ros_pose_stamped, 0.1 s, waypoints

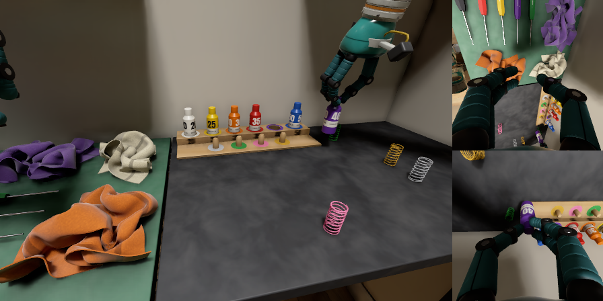R 556 -370 128, 27 0 -96, 1 100 0, 8, tips 0 -14 145, 12 11 146, -12 13 146. L 445 160 182, 34 -2 -94, 94 -6 34, 30, tips 0 24 145, 12 -24 146, -12 -23 146. Base. Head -14 29. Camera 191 -22 233, 85 -22 -48, -25 -97 0
right_pose: {position: {x: 0.5557, y: -0.3704, z: 0.1280}, orientation: {x: 0.006, y: 0.990, z: 0.000, w: 0.139}}
right_gripper: {position: 0.0084}
right_thumb: {thumb_x: 0.0000, thumb_y: -0.0136, thumb_z: 0.1448}
right_index: {index_x: 0.0115, index_y: 0.0106, index_z: 0.1462}
right_middle: {middle_x: -0.0115, middle_y: 0.0132, middle_z: 0.1460}
left_pose: {position: {x: 0.4446, y: 0.1604, z: 0.1823}, orientation: {x: 0.719, y: 0.673, z: 0.119, w: 0.126}}
left_gripper: {position: 0.0298}
left_thumb: {thumb_x: 0.0000, thumb_y: 0.0237, thumb_z: 0.1453}
left_index: {index_x: 0.0115, index_y: -0.0235, index_z: 0.1463}
left_middle: {middle_x: -0.0115, middle_y: -0.0229, middle_z: 0.1462}
base: {forward: 0.0000, left: 0.0000, turn_left: 0.000}
head: {pan: -0.248, tilt: 0.499}

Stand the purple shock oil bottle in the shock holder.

right_pose: {position: {x: 0.5952, y: -0.3066, z: 0.1286}, orientation: {x: 0.029, y: 0.990, z: -0.003, w: 0.140}}
right_gripper: {position: 0.0000}
right_thumb: {thumb_x: 0.0000, thumb_y: -0.0068, thumb_z: 0.1420}
right_index: {index_x: 0.0115, index_y: 0.0060, index_z: 0.1446}
right_middle: {middle_x: -0.0115, middle_y: 0.0074, middle_z: 0.1440}
left_pose: {position: {x: 0.4446, y: 0.1602, z: 0.1826}, orientation: {x: 0.719, y: 0.673, z: 0.119, w: 0.126}}
left_gripper: {position: 0.0296}
left_thumb: {thumb_x: 0.0000, thumb_y: 0.0236, thumb_z: 0.1454}
left_index: {index_x: 0.0115, index_y: -0.0232, index_z: 0.1463}
left_middle: {middle_x: -0.0115, middle_y: -0.0228, middle_z: 0.1462}
base: {forward: -0.0006, left: -0.0006, turn_left: 0.001}
head: {pan: -0.245, tilt: 0.493}
